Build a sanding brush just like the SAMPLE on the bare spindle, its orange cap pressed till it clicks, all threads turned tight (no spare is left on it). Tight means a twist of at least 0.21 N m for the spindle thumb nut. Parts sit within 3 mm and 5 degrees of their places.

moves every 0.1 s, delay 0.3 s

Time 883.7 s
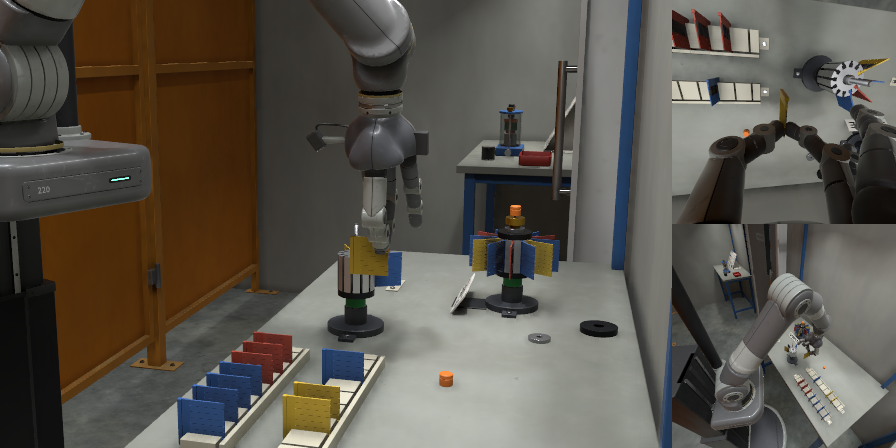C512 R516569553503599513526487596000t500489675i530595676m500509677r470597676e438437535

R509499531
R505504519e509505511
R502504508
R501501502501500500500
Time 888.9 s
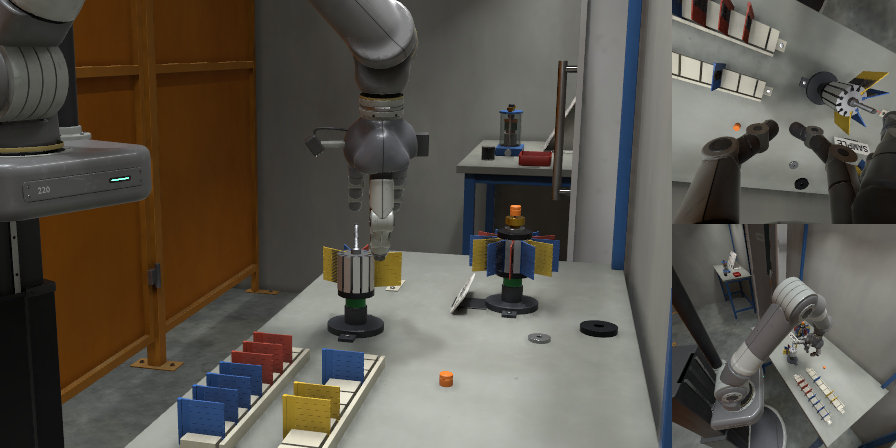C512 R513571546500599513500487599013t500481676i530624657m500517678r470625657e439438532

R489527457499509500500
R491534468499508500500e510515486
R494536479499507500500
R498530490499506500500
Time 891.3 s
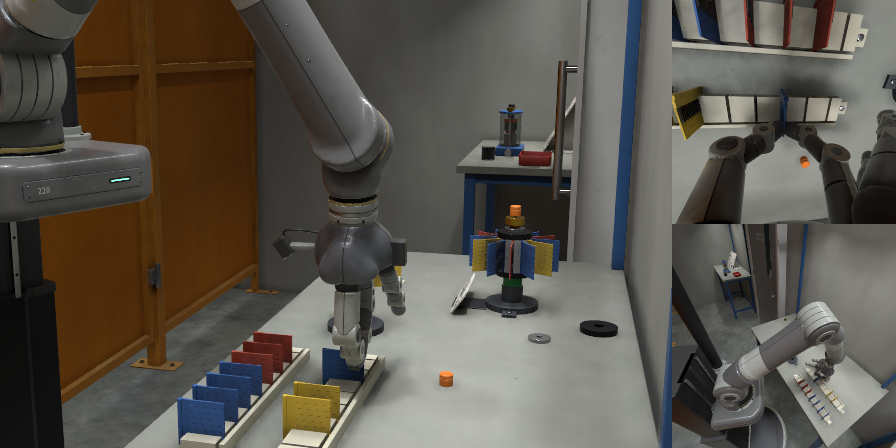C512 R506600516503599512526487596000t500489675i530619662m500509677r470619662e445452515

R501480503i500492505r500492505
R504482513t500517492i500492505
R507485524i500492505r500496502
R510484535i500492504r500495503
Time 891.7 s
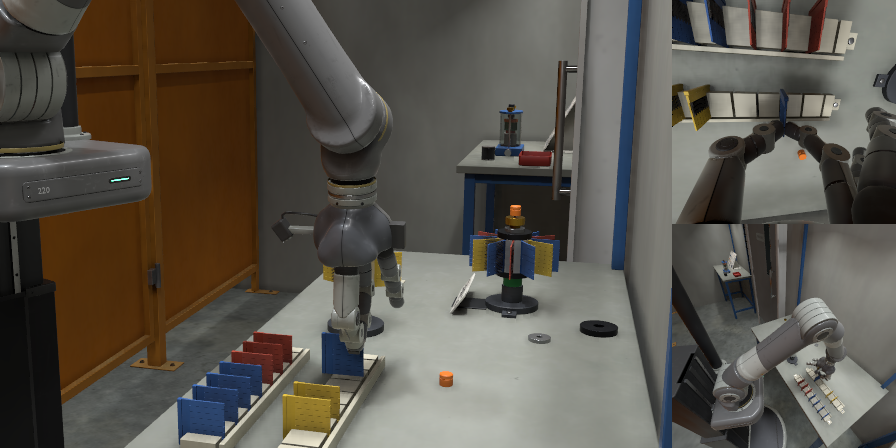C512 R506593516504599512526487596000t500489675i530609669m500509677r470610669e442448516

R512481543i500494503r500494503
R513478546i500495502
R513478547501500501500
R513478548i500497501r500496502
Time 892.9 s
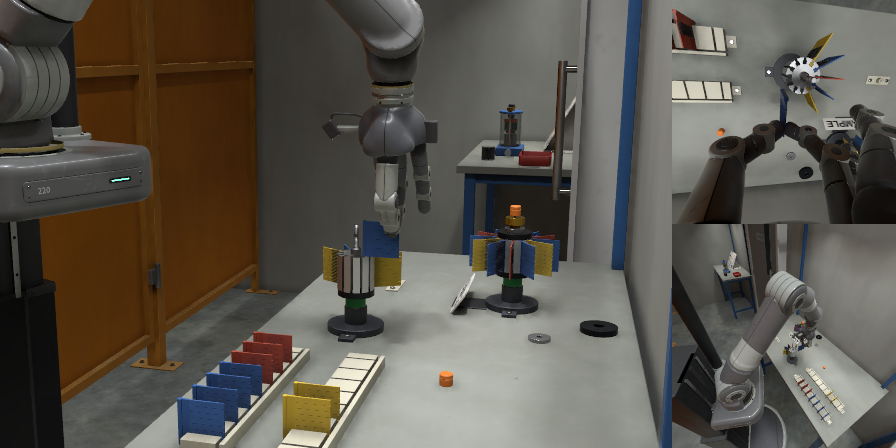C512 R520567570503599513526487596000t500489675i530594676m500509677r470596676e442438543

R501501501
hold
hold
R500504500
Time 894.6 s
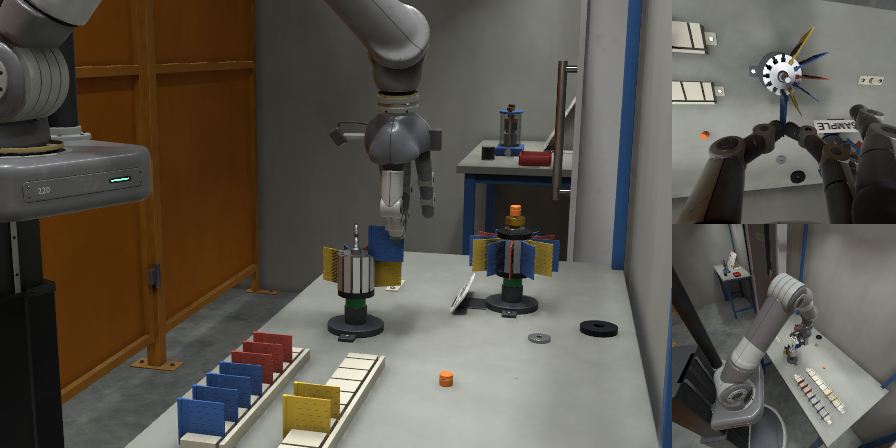C512 R522571576503599513526487596000t500489675i530594676m500509677r470596676e447441546

R499516500
R500510500500499500500e505504504
R501505504500492500500e505504503
R502501509500484500500
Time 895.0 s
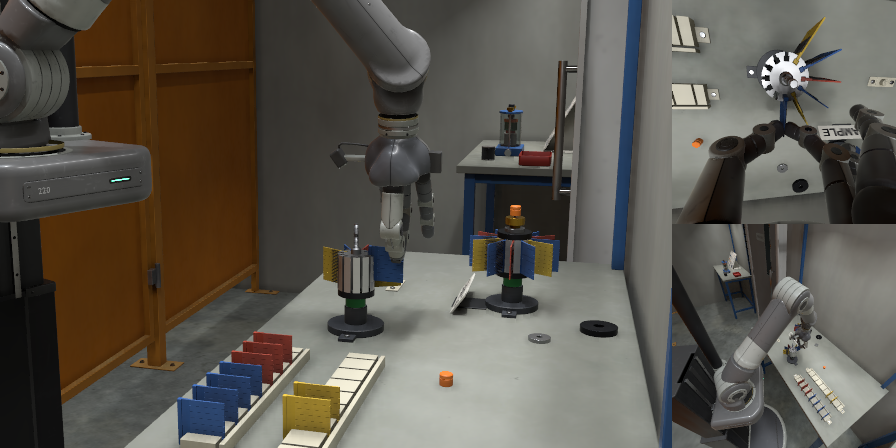C512 R523580576502599513526487596000t500489675i530594676m500509677r470596676e451445546

R501500511500481500500
R501500511500481500500
R500500511500482500500
R499501511500482499500
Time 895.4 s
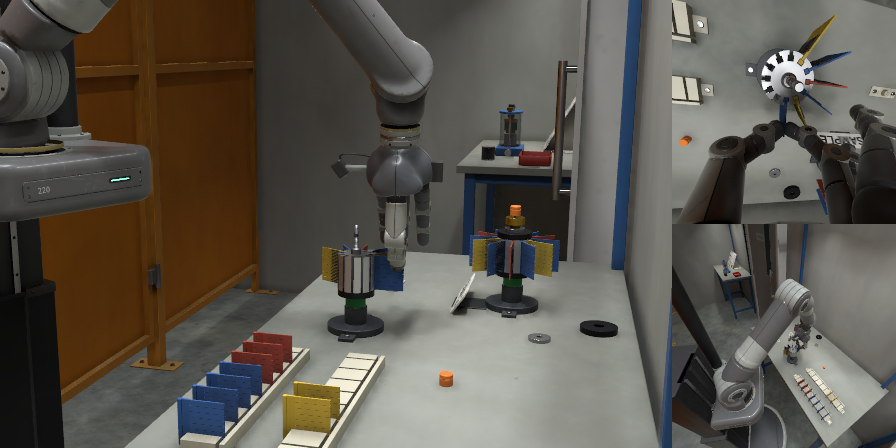C512 R523583578501599513513487598000t500489675i530594676m500509677r470596676e454447546

R498500511500482500500
R498500509500483500500t500513494m500479490r500499500
R499500504500493500500t500504498m500493497
R500499498500504500500t500499500m500501500r500501500
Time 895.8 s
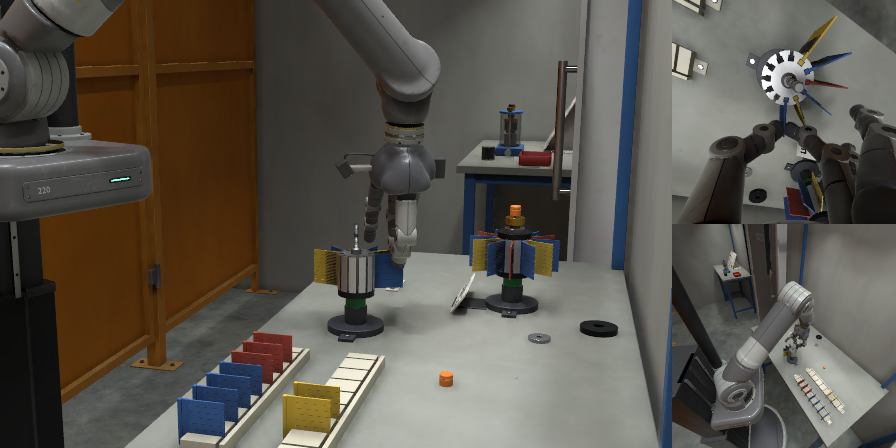C512 R523583583497599513484487598000t500489675i530594676m500509677r470596676e456449546

R500499497500505500500t500498500m500502500r500501500
Rt500497500m500503500
Rt500496500m500503500
Rt500495500i500514493m500504500r500514492
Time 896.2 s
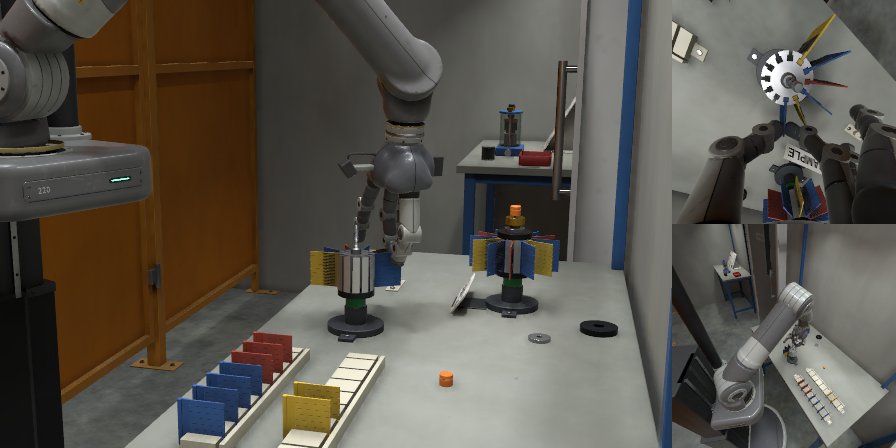C512 R522583585496599512473487595000t500488675i530594676m500510678r470596676e457450546

R500500500t500499500i500517491m500501500r500521487
R500491500t500497500i500520488m500503500r500520487
R500477500500501500500i500517488m500503500r500514490
R495468494500504500500i500513490r500509493
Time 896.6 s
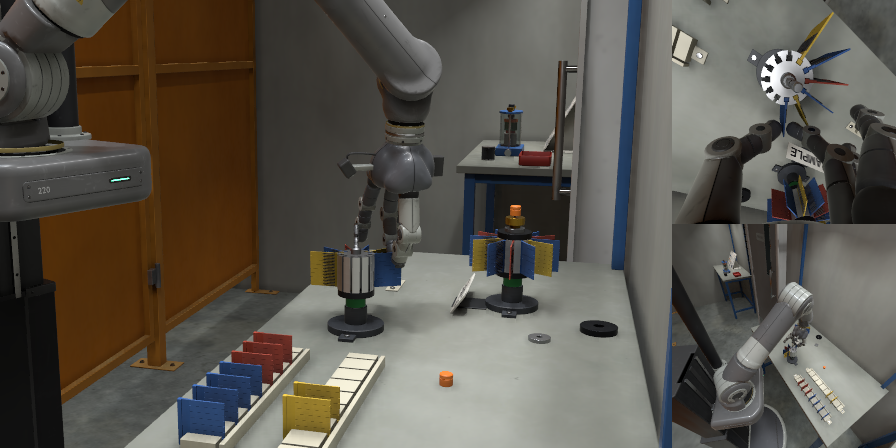C512 R523583585496599512475487596007t500484675i530598675m500514678r470599675e457450546

R487466484500506500500r500505495
R479473474500508500500i500504497r500503497
R472484465500509500500r500503497
R468494460500509500500
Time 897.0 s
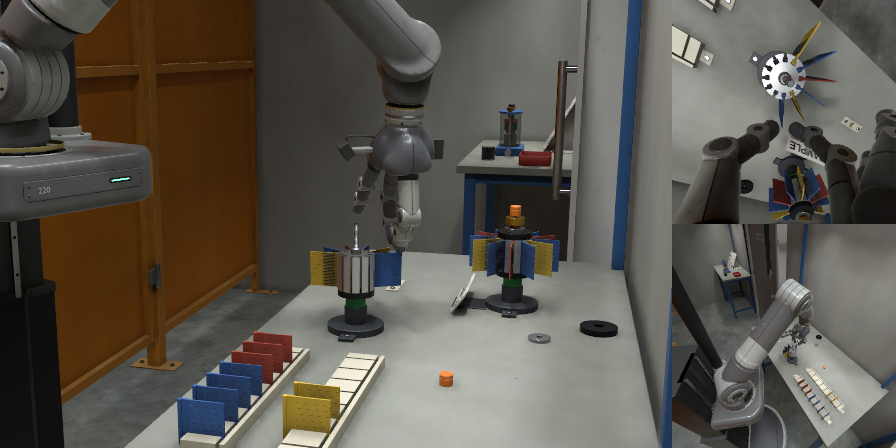C512 R522574584496599512477487597012t500481675i530621660m500517678r470622660e452445545

R467500459500509501500
R467504459500509501500
R468508459500509501500
R468512460500509500500
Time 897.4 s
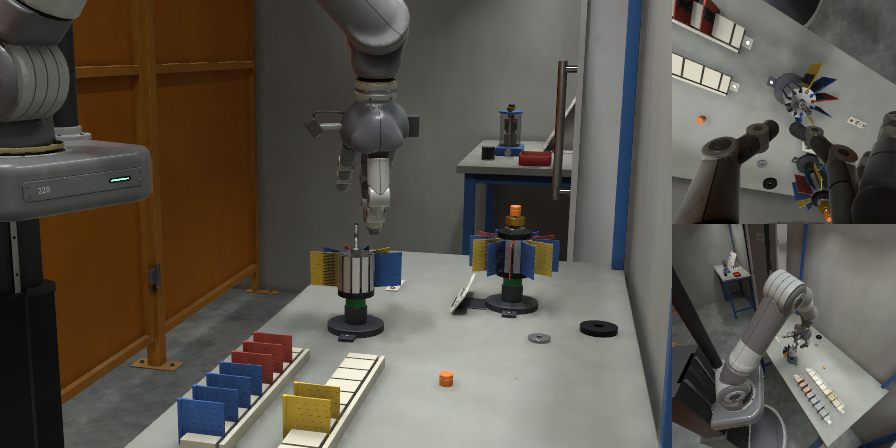C512 R510566569499599513490487599013t500481675i530625657m500517678r470622660e437435541

R469515461500509500500
R470521463500509501500
R473527465500509500500
R478533472500509500500
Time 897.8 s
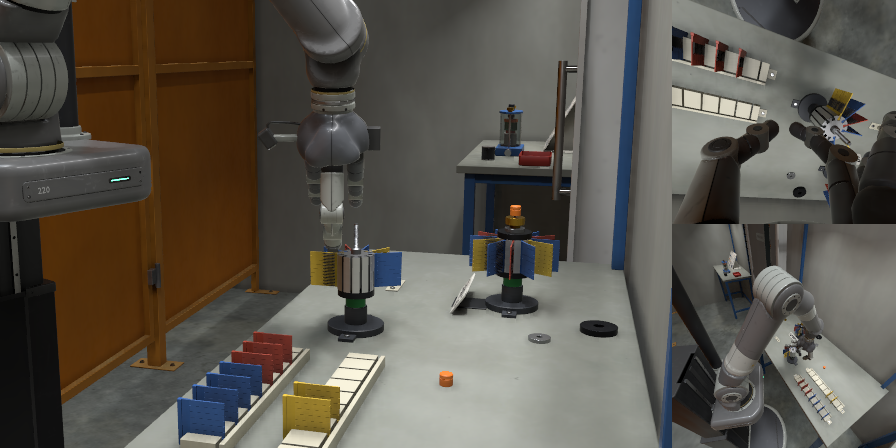C512 R496570551501599513504487599013t500481675i530625657m500517678r470622659e427430536

R484538481499508500500
R491534489499506500500
R496525495499505500500
R498515498
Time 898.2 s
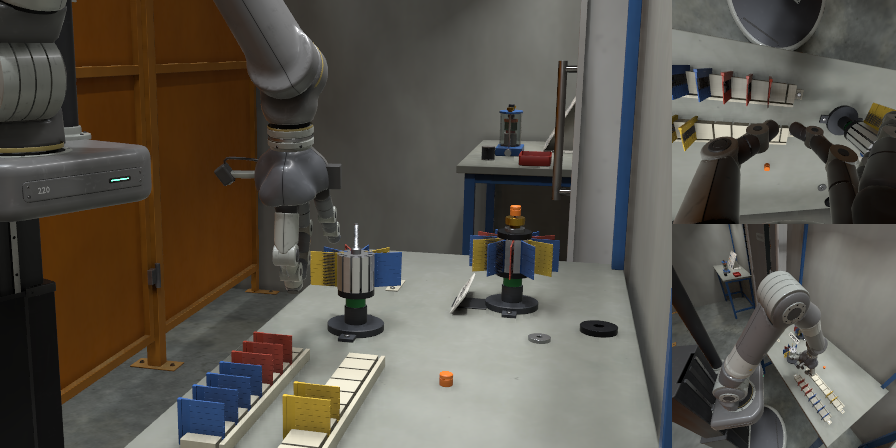C512 R484582536503599514518486597013t500481675i530625657m500517678r470622659e426432528

hold
R500500501500500500500
hold
hold
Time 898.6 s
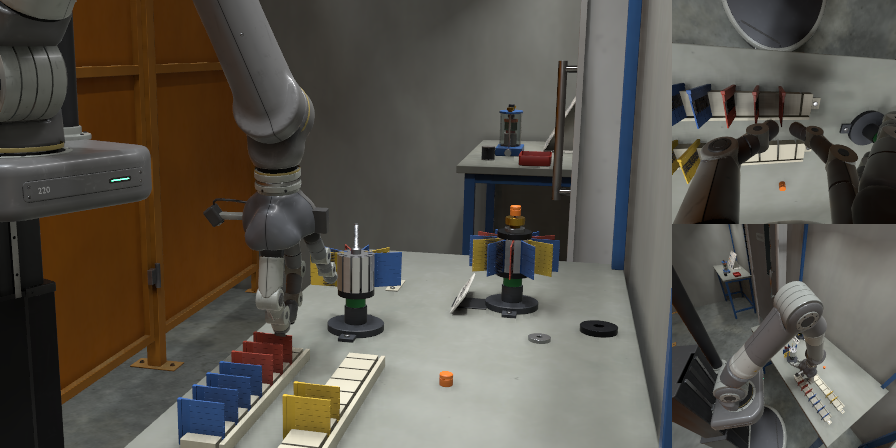C512 R482593533503599513525487596013t500481675i530625657m500517678r470622659e433438524

R500504500
R500510500r500502498
R500512499t500504500m500495500
R500511500
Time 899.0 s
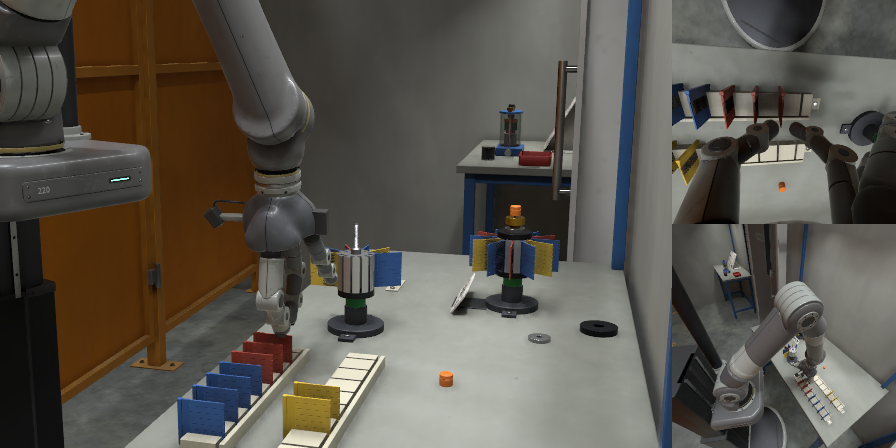C512 R482594533503599513526487596013t500481675i530625657m500517678r470622659e433438524

R500509500r500503497
R500505500t500504500m500495500
R500502500t500504500m500495500
Rm500495500
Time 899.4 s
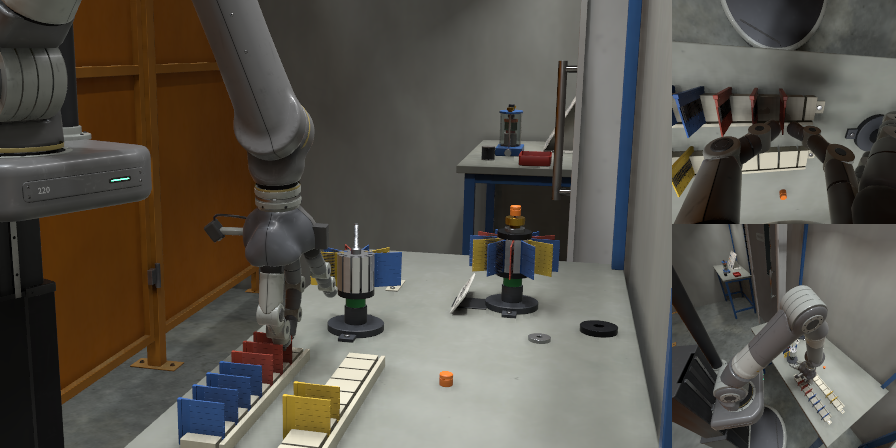C512 R482599533503599513525487596006t500484675i530625657m500514678r470621660e437441523

Rt500499500m500499499
Rt500506497i500498502m500489494r500502498
Rt500513494i500494505m500479489r500498501
R500496500t500518492i500491507m500474486r500495504
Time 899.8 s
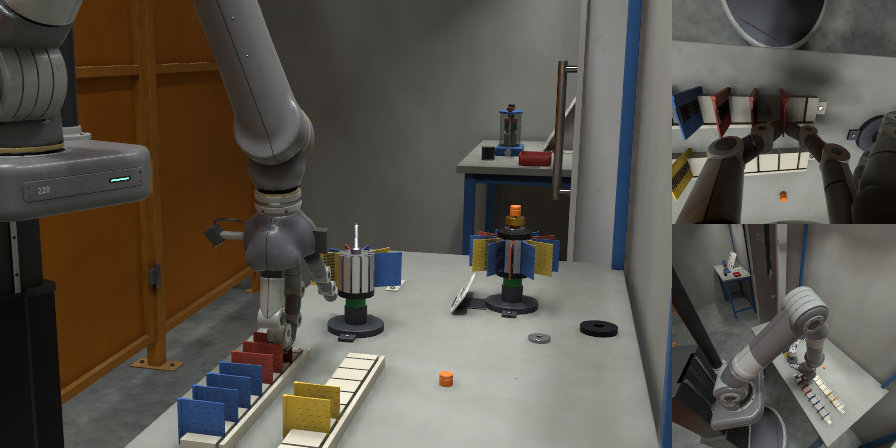C512 R482600533503599513525487596000t500487676i530625657m500510679r470621661e438442522

R500489500t500517492i500492506r500494505
R499480500i500492506r500495503
R500471501i500492505r500497502e480482512
R505464506i500492505r500496502
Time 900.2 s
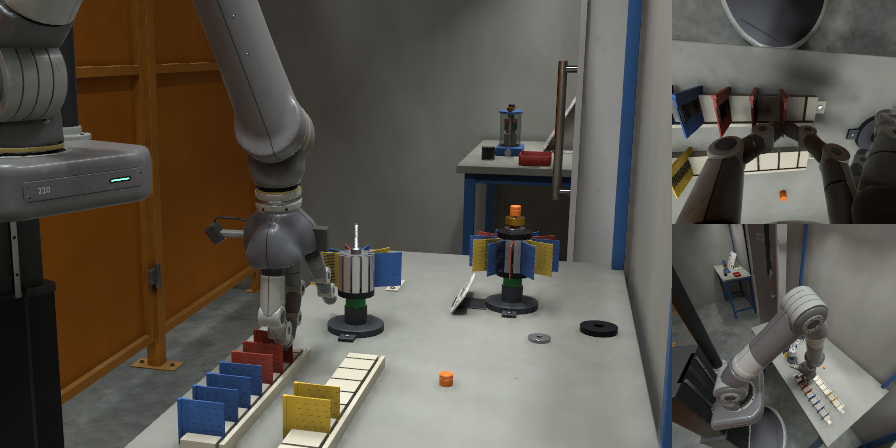C512 R482598533503599513525487596000t500488675i530617663m500508677r470614666e437441522

R512460514i500492505r500494504
R521462521i500492505r500494504
R527468528i500492505r500494503
R531474532i500493503r500498501
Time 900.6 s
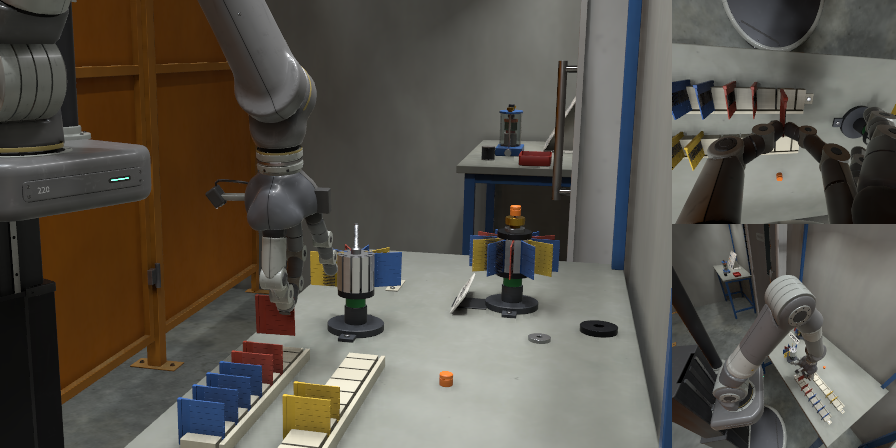C512 R483585535504599512526487596000t500488675i530608669m500508677r470608670e429434528

R533479534i500496502r500498501
R533482535i500497501r500497501
R534485536i500497501r500497501
R535486536r500497501
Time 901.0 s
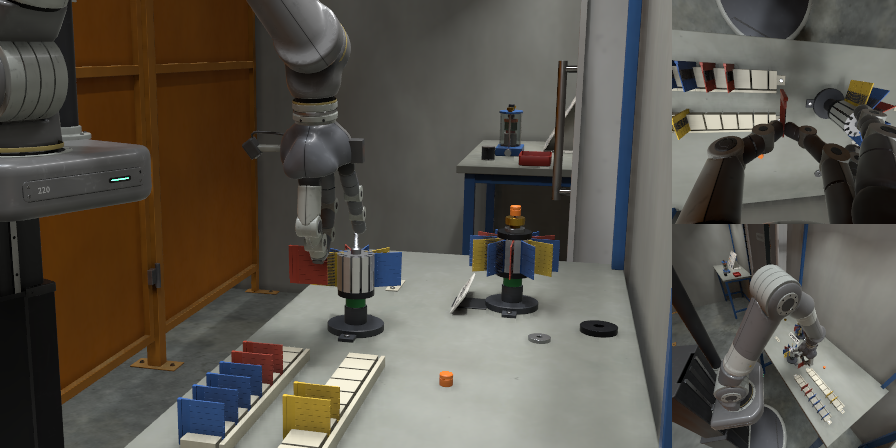C512 R495571547503599512526487596000t500488675i530598675m500508677r470602673e426429536

R534487536r500496502
R532491534501500500500
R529498531
R522505523500500500500
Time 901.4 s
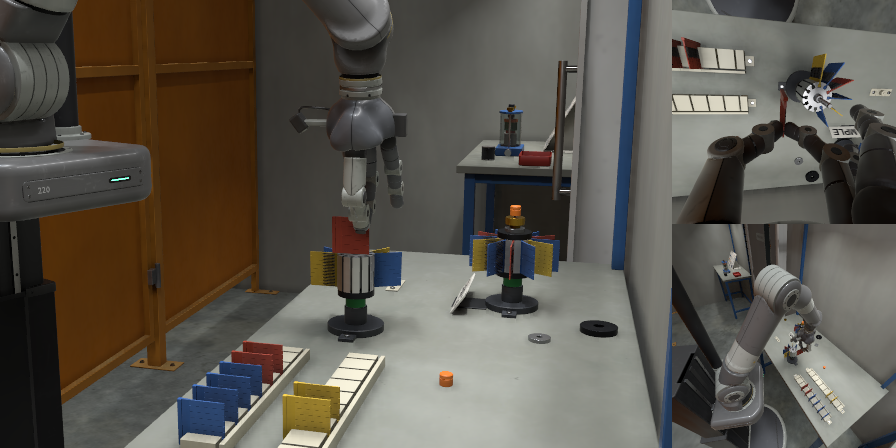C512 R511564564503599512526487596000t500488675i530595676m500508677r470599675e433432542

R512511513
R505510505
R501505500
hold
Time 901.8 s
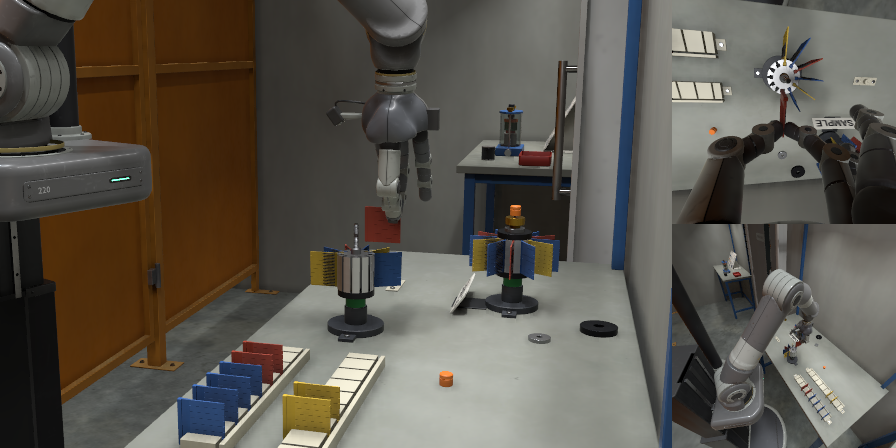C512 R522564576502599512526488596000t500488675i530595676m500508677r470596676e442437546

hold
hold
R500503500499501500500
R500507500498501500500
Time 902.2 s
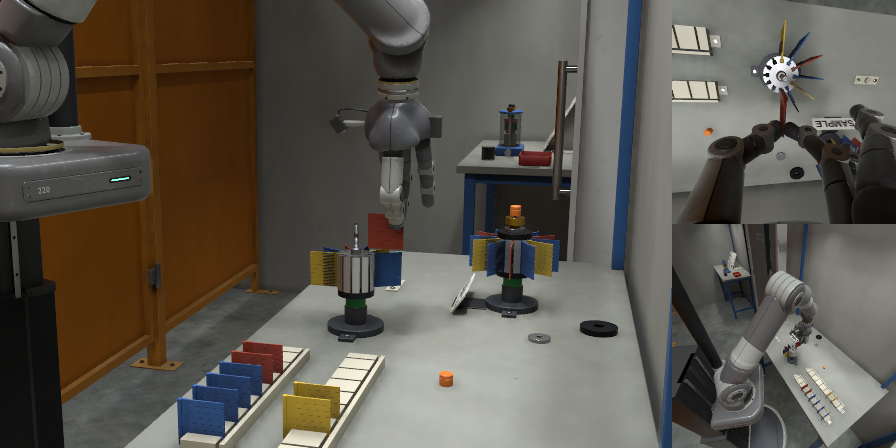C512 R522566576502599513526487596000t500488675i530595676m500508677r470596676e445439546

R500507500
R500506500
R500506500
R500506500
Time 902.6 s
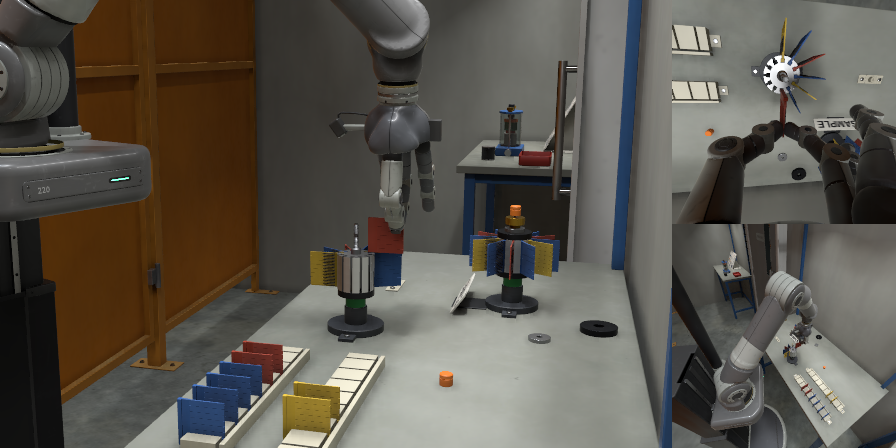C512 R522568576502599511527489596000t500488675i530595676m500508677r470596676e445439547

hold
R499501500500501500500
hold
R500499500
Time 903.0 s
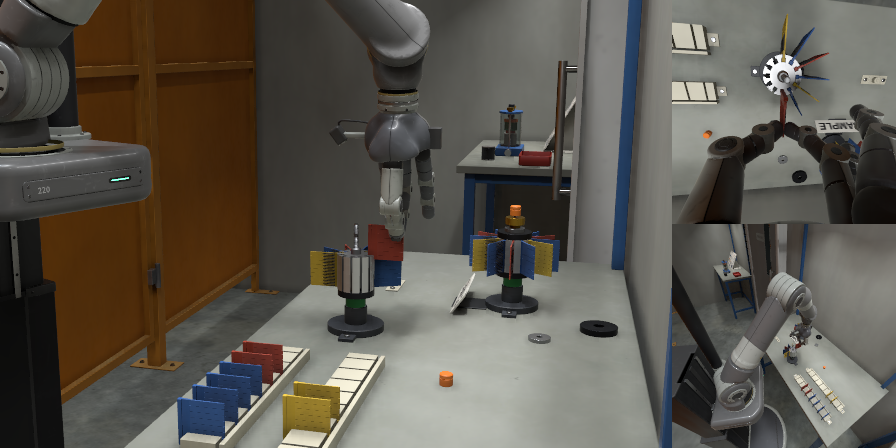C512 R522571576502599511526489596000t500488675i530595676m500508677r470596676e447440547

hold
R500506500
R500515500
R500522500
R500524499
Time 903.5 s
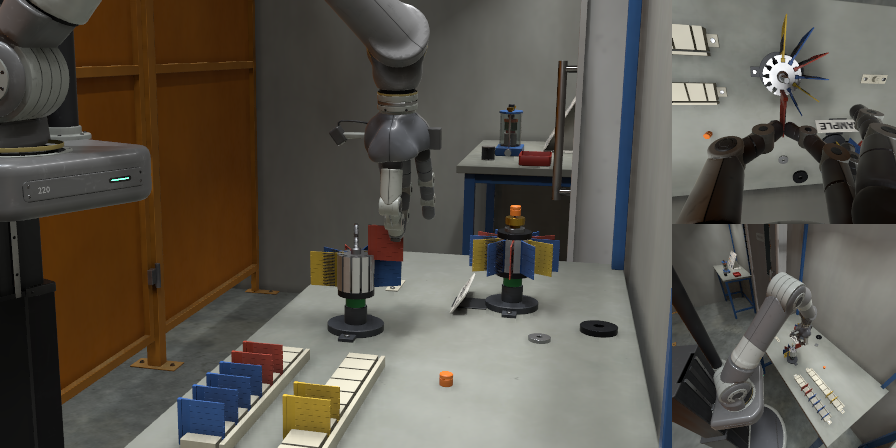C512 R522571576502599511527489596000t500488675i530595676m500508677r470596676e447440547

R500519499
R500512500
R500506503500494500500
R501502508500486500500
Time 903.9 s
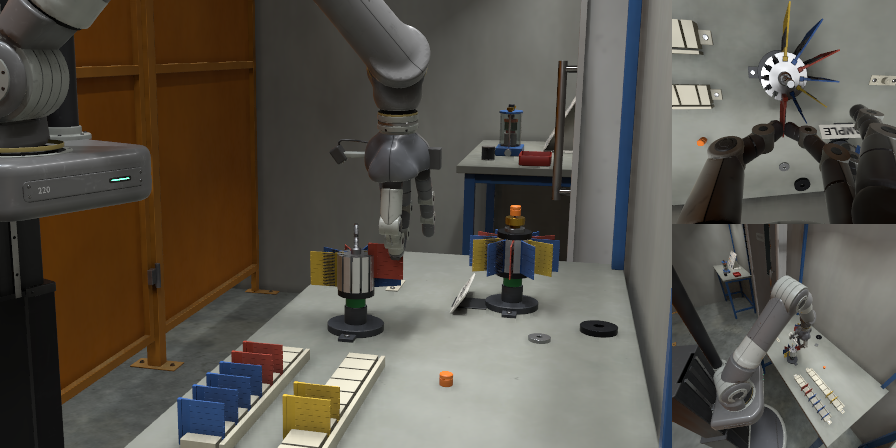C512 R522580576502599511527489596000t500488675i530595676m500508677r470596676e451444547

R502500510500482500500
R501500511500481500500t500517492m500476488r500499500
R500500512500481500500
R500500511500481500500
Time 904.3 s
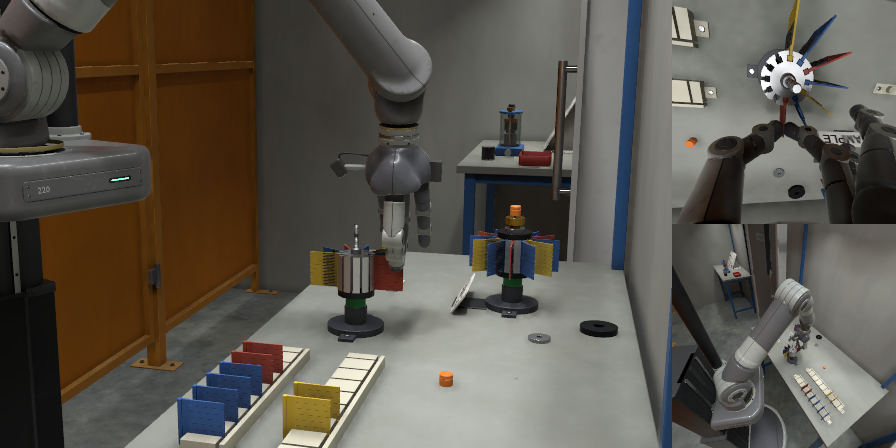C512 R523583578501599511517489598000t500488675i530595676m500508677r470596676e454447546

R498500511500481500500
R498500511500481500500t500516492m500477488
R498500507500489500500t500508497m500488495
R500499500500500500500t500499500m500500501e499498504
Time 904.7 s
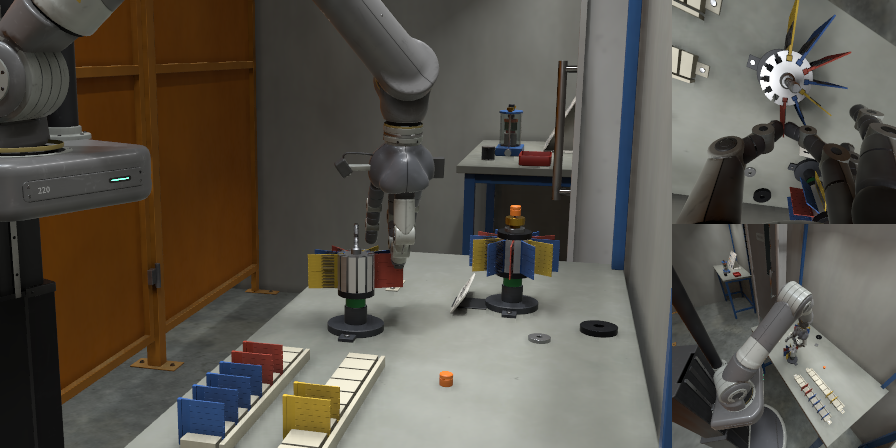C512 R523583583498599511488489599000t500488675i530595676m500508677r470594676e456449546

R500499497500505500500t500498500m500501500
Rt500497500m500502500
Rt500497499m500503499
hold
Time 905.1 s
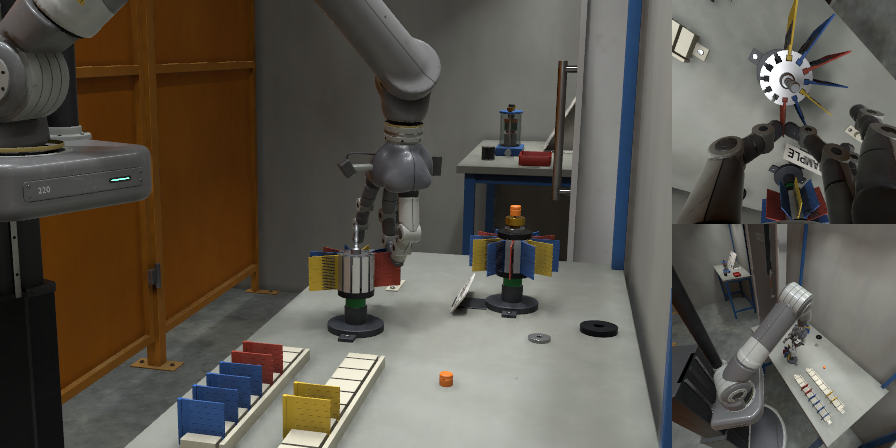C512 R522583586496599510472489595000t500488675i530595676m500509678r470594676e457450546

Rt500498500i500506497m500504500r500505497
R500495500t500497501i500517491m500504501r500516491
R500483499i500520489m500504501r500520488
R498473496500502500500i500519488r500517489
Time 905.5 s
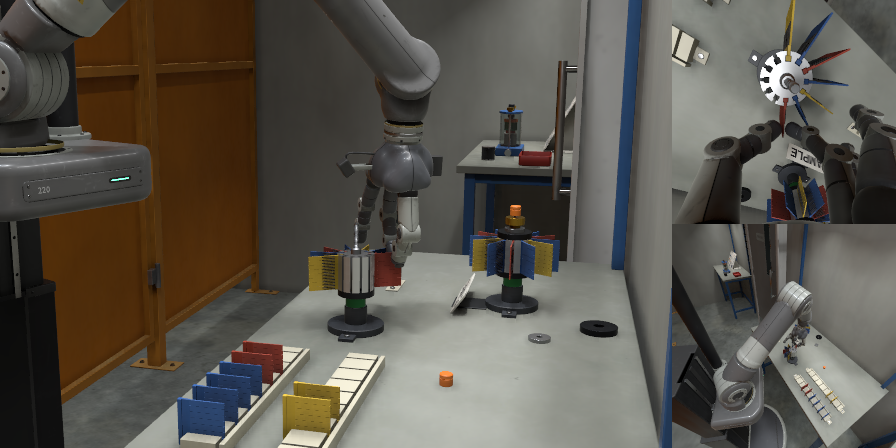C512 R522583585496599510475489596004t500484675i530595676m500512677r470594676e457450547

R491472486500504500500i500513490r500512492
R484477474500505500500t500498500i500509493m500501500r500508494
R477486463501506500500r500507495
R473494456501507501500i500503497r500505496
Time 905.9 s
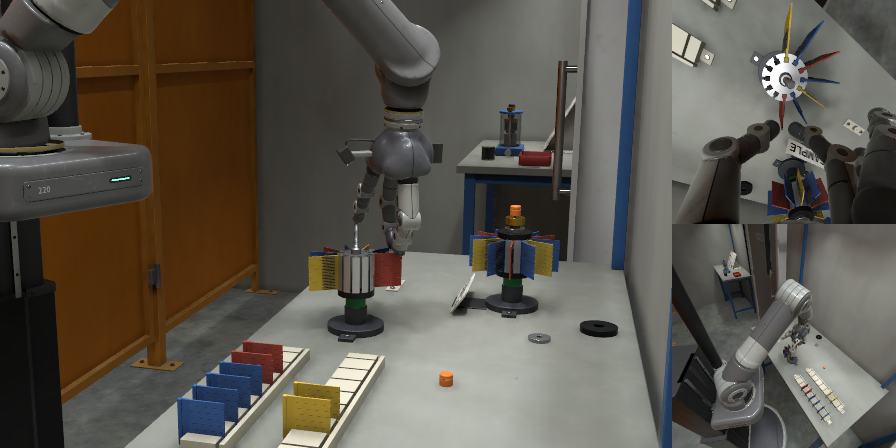C512 R522576585497599510476489596011t500482675i530615665m500516678r470613665e453446546

R473499454500508501500
R473501454500508500500
R472502455500507500500
R472502454500507501500
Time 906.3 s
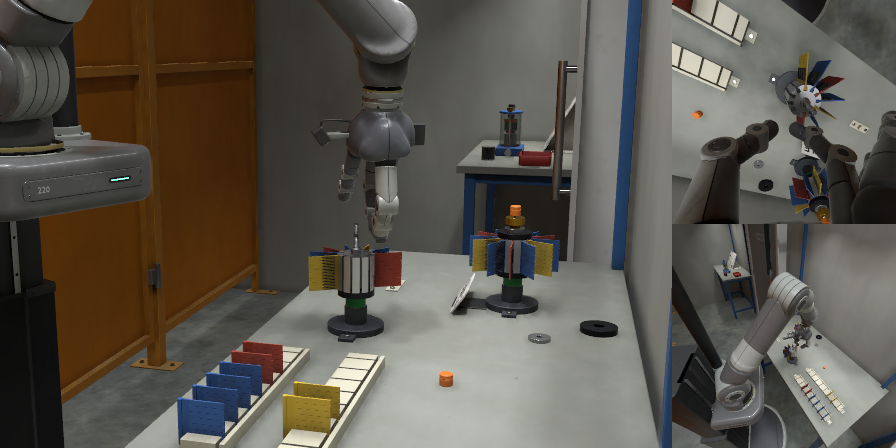C512 R513569569498599511485489598013t500480675i530624658m500517678r470624658e441438540

R472503454500507501500
R472503454500507500500
R472504455500507500500
R473506455500507501500
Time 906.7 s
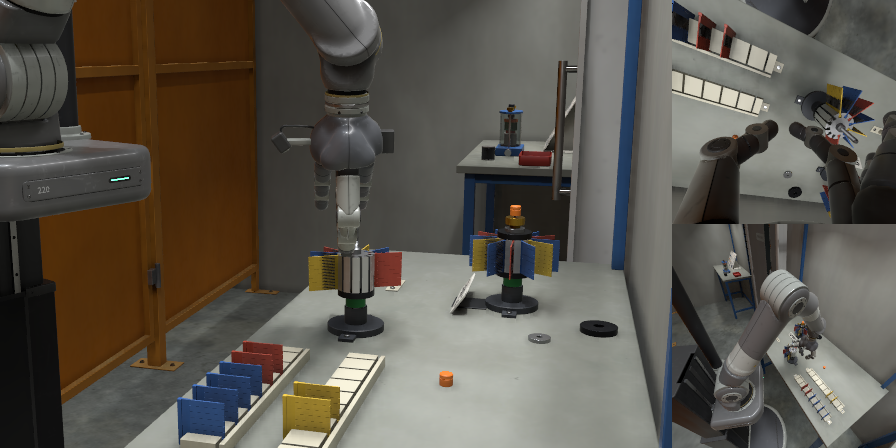C512 R501570549500599512496488599014t500480675i530624657m500517678r470624657e431433534

R474510455500507501500
R474514456500508500500
R474519459500508500500
R476525463500507500500
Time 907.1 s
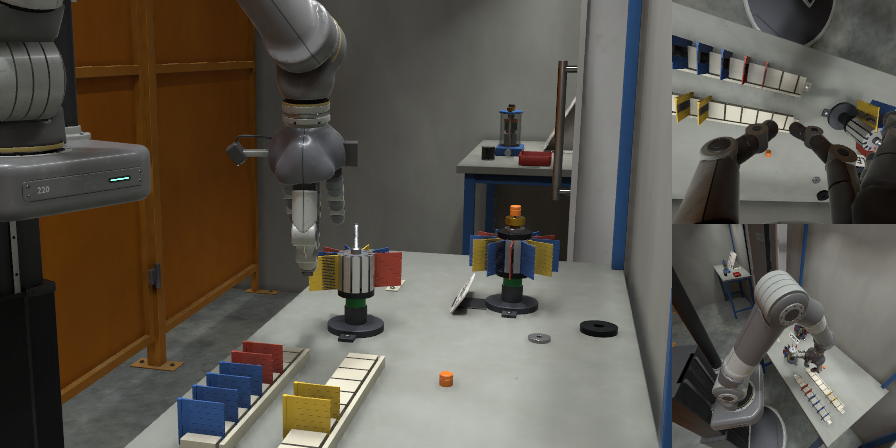C512 R489572528501599512507488599014t500480675i530624657m500517678r470624657e422430528

R482532470500507500500
R488534479500506500500
R494528489499504500500
R498518496499503500500
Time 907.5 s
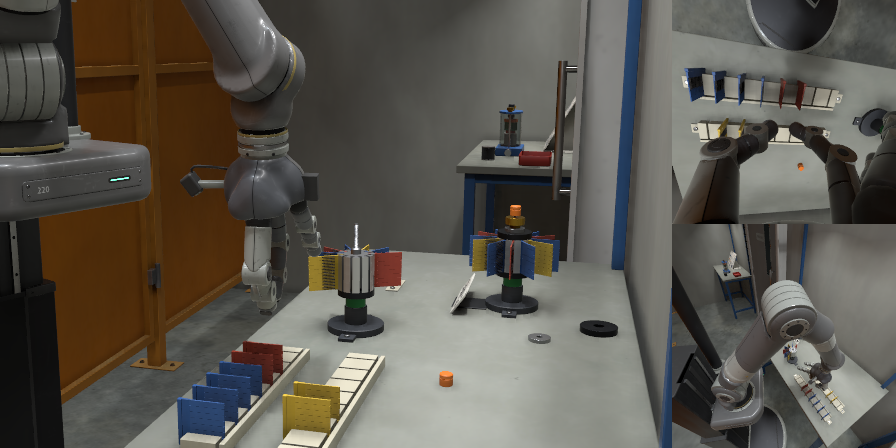C512 R478581510502599513518487597014t500480675i530624657m500517678r470624657e419433518

R500508500
hold
hold
hold
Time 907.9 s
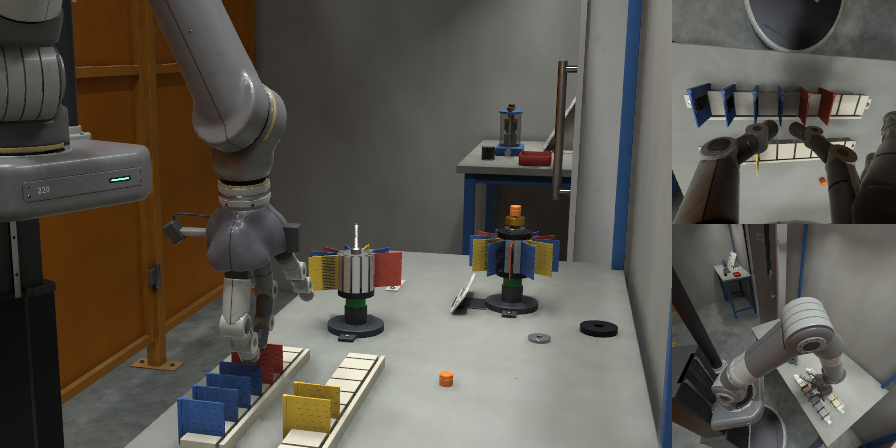C512 R474593504503599513525487596014t500480675i530624657m500517678r470624657e424440510

R500506500
R500512500t500503500m500496500
R500513500t500504500m500495500
R500511500m500495500
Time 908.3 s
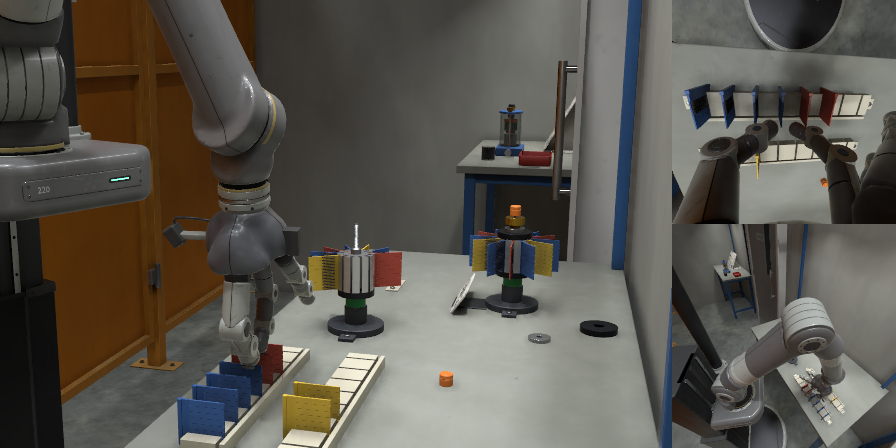C512 R474594504503599513526487596014t500480675i530624657m500517678r470624657e424440510

R499507500t500504501m500495500
R499503500t500504501m500495500
R500501500t500504500m500495500
Rt500506500
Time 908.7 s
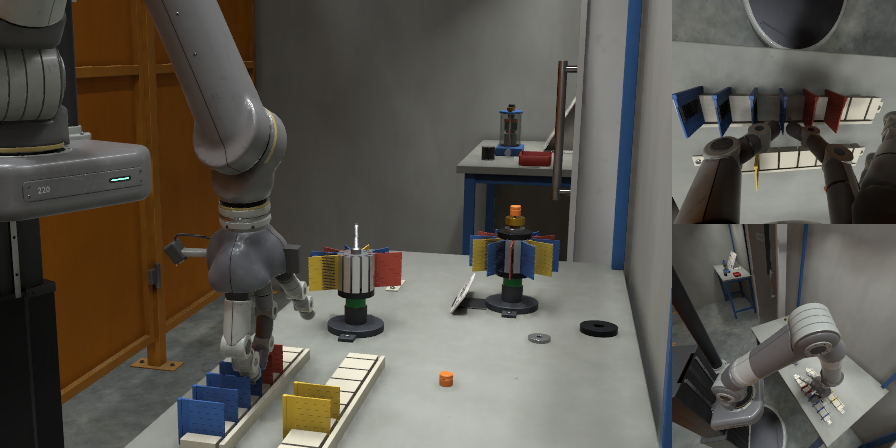C512 R474599504503599513526487596006t500483675i530624657m500512678r470624657e427443508

Rt500506497i500498502m500490495r500498502
Rt500512494i500495505m500480489r500493506
R499499500t500518490i500493506m500471483r500493506
R499493500i500492506m500473485r500492506
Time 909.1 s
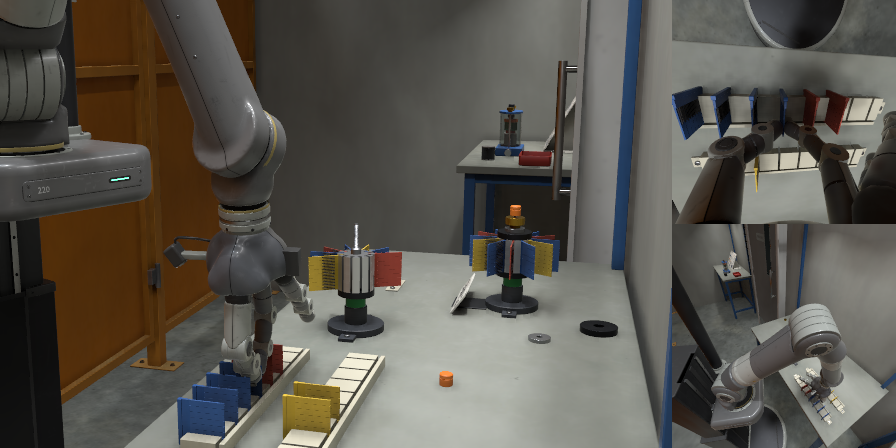C512 R474600504503599513526487596000t500487676i530624657m500510679r470624657e427444507

R500486500i500492506m500473485r500492506e494490509
R501477501t500517492i500492506r500492506
R502469504i500492505r500492505
R509467513i500492505r500492505
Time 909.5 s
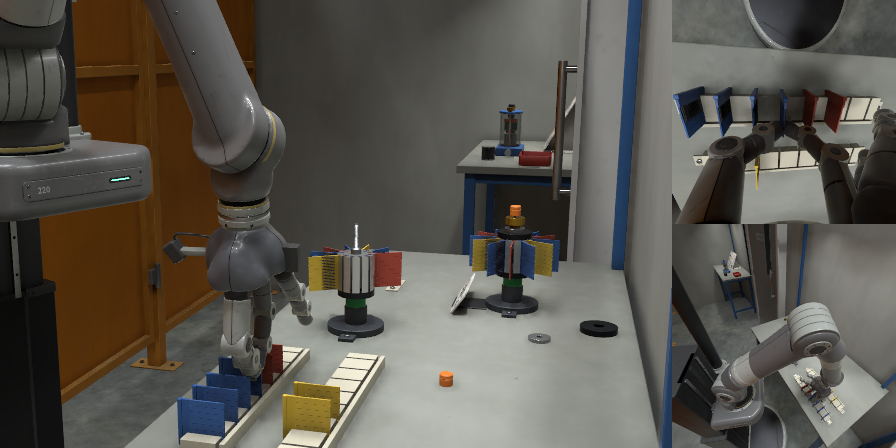C512 R474598504503599513526487596000t500488675i530616664m500508677r470616664e427443508

R517468525i500492505r500493504
R523474534i500492505r500492504
R527480539i500493504
R528484541m500472485r500494503
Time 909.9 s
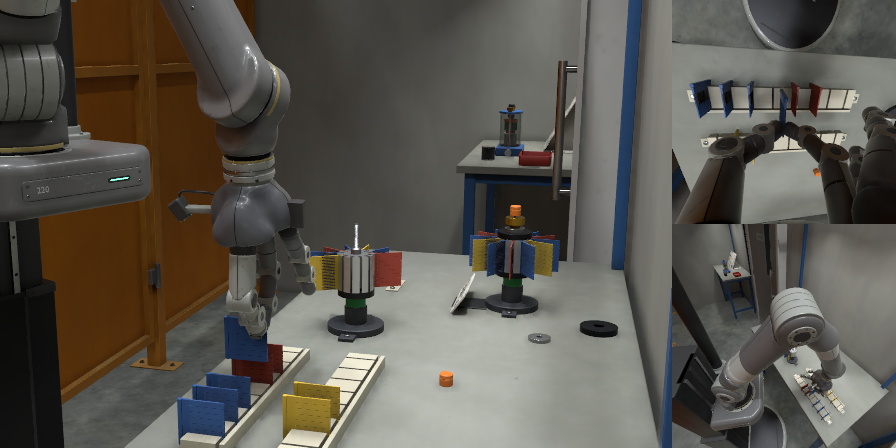C512 R477584508504599512526487596000t500488675i530606670m500508677r470606671e421435516

R529486542r500494502
R528486542
R528486542i500498501r500498501
R528486542
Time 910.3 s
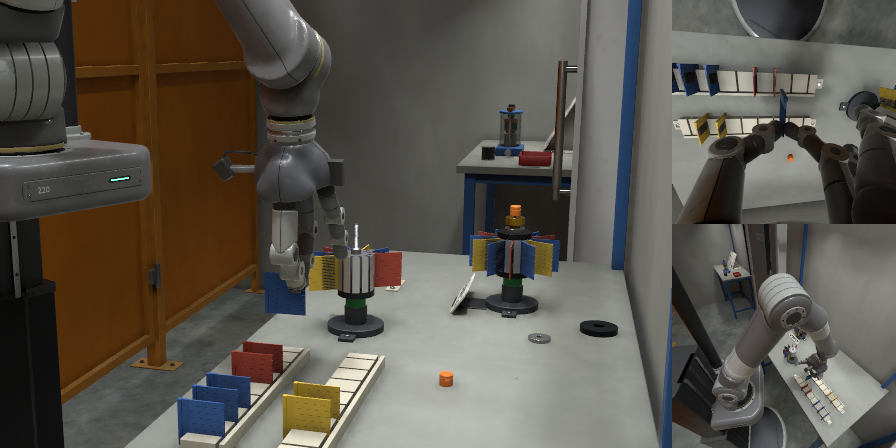C512 R488575526503599512526487596000t500488675i530599675m500508677r470598675e423431526

R529487542
R529487542
R528486541
R528486541
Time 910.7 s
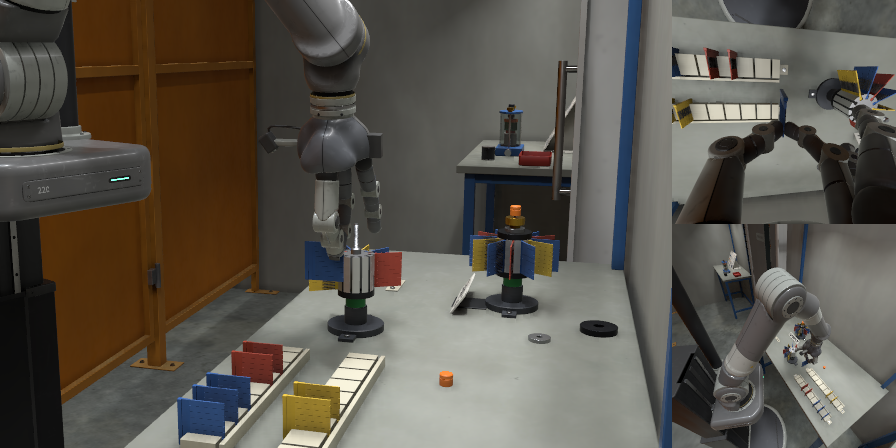C512 R501569545503599512526487596000t500488675i530597676m500508677r470595676e428431534

R528489541
R526495539
R523501534
R515508522501500500500
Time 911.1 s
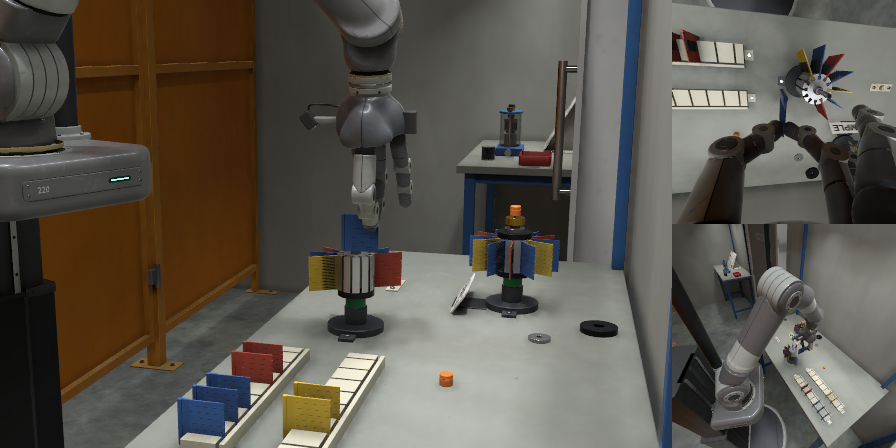C512 R514563563503599512526487596000t500488675i530597676m500508677r470595676e434433541

R507512510
R503509503
hold
hold
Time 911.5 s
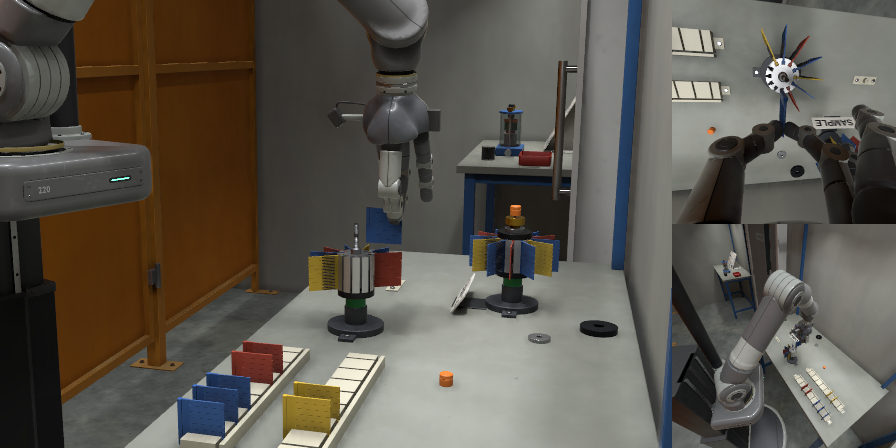C512 R522565576502599513526487596000t500488675i530597676m500508677r470595676e443437545

hold
R499503499499501500500
R499507500
R500508501
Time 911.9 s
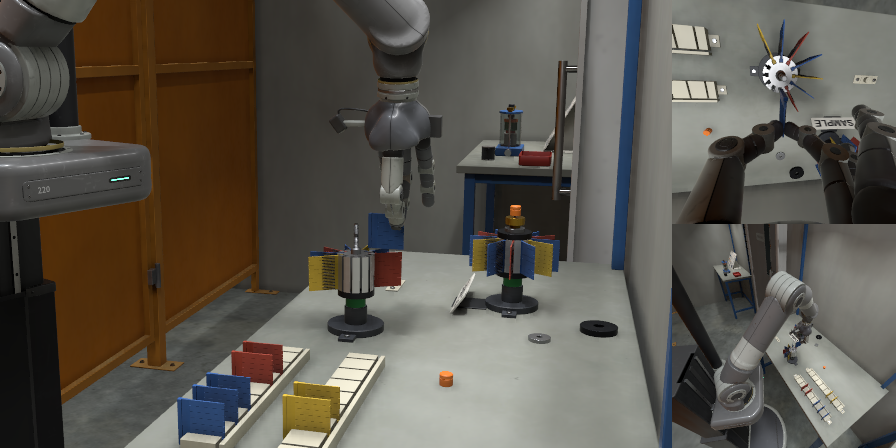C512 R522566577503599513526487596000t500488675i530597676m500508677r470595676e444439545

R500506499
R500505499
R499505500
R500504500
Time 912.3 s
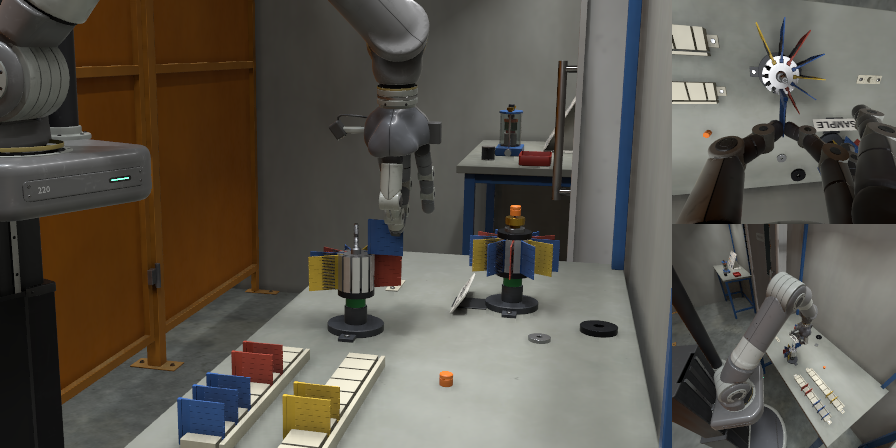C512 R522569577503599512527488596000t500488675i530597676m500508677r470595676e446440546

hold
hold
hold
R500509500
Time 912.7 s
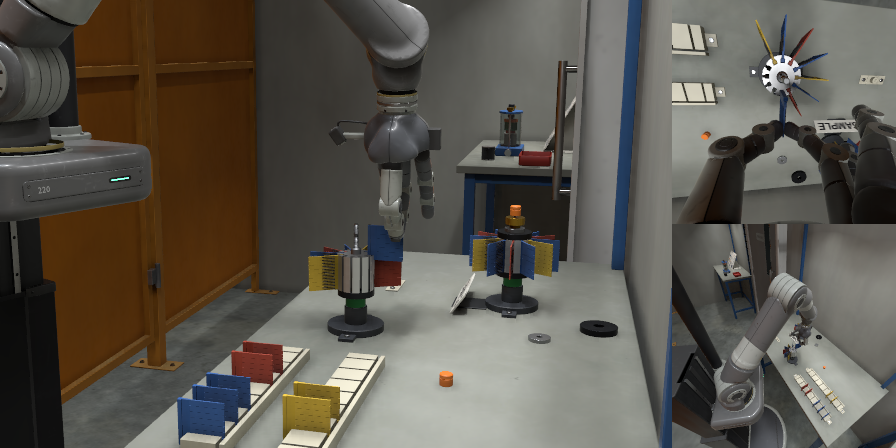C512 R522571577503599512527488596000t500488675i530597676m500508677r470595676e447440546

R500519500
R500524500
R500523500
R499517500
R499509501500499499500
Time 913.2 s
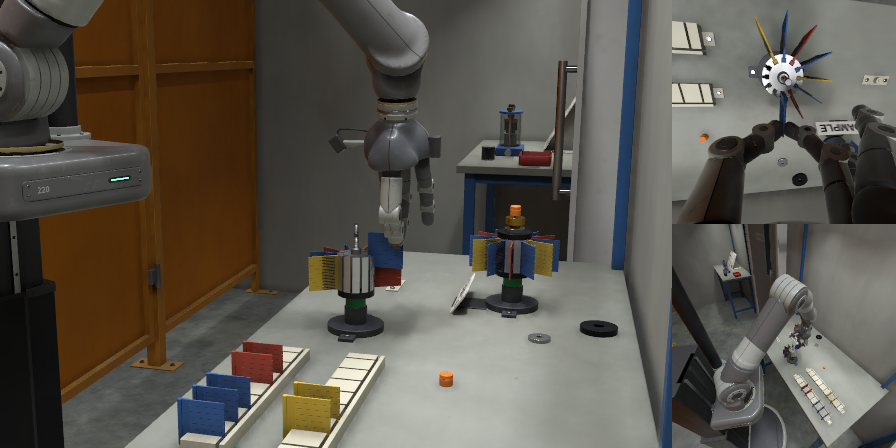C512 R522575576503599512527488596000t500488675i530597676m500508677r470595676e449442545

R501504505500492499500
R502501509500484500500
R502500511500481500500e505505502
R501500511500481500500
